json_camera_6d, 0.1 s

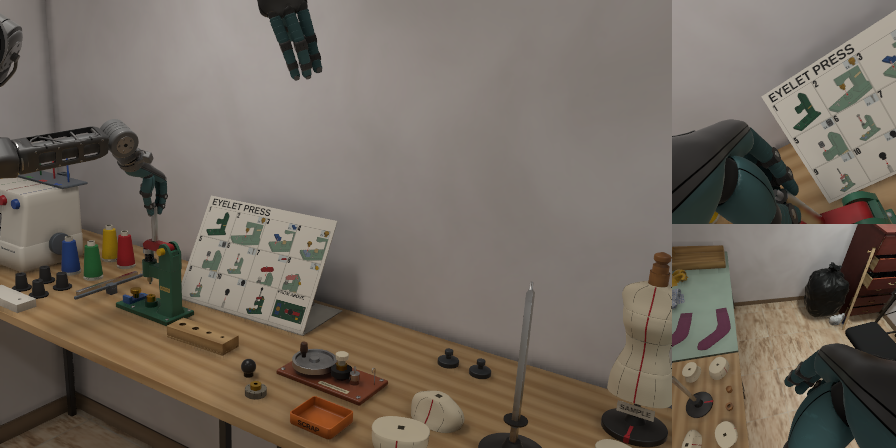R -52 -256 1066, 19 73 66, 34 58 -74, 96, tips 15 -12 123, 21 106 124, 4 106 125, -13 107 122. L -463 -36 1838, -4 96 28, -39 24 -89, 7, tips 16 -35 125, 24 -58 125, 6 -57 125, -10 -41 58. Base. Camera 784, 3 -96 -28
{"right": {"position": [-0.052, -0.256, 1.066], "rotation": [0.922, -0.361, 0.137, 0.337, 0.579, -0.743], "gripper": 0.096, "thumb": [0.015, -0.012, 0.123], "index": [0.021, 0.106, 0.124], "middle": [0.004, 0.106, 0.125], "ring": [-0.013, 0.107, 0.122]}, "left": {"position": [-0.463, -0.036, 1.838], "rotation": [0.920, 0.145, -0.364, -0.389, 0.240, -0.889], "gripper": 0.007, "thumb": [0.016, -0.035, 0.125], "index": [0.024, -0.058, 0.125], "middle": [0.006, -0.057, 0.125], "ring": [-0.010, -0.041, 0.058]}, "base": [0.000, 0.000, 0.000]}

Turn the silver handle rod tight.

{"right": {"position": [-0.052, -0.256, 1.065], "rotation": [0.922, -0.362, 0.137, 0.337, 0.578, -0.743], "gripper": 0.096, "thumb": [0.015, -0.012, 0.123], "index": [0.021, 0.106, 0.124], "middle": [0.004, 0.106, 0.125], "ring": [-0.013, 0.107, 0.122]}, "left": {"position": [-0.462, -0.036, 1.838], "rotation": [0.659, 0.227, -0.717, -0.751, 0.155, -0.642], "gripper": 0.000, "thumb": [0.016, -0.051, 0.120], "index": [0.022, -0.052, 0.123], "middle": [0.006, -0.051, 0.122], "ring": [-0.010, -0.042, 0.057]}, "base": [0.000, 0.000, 0.000]}
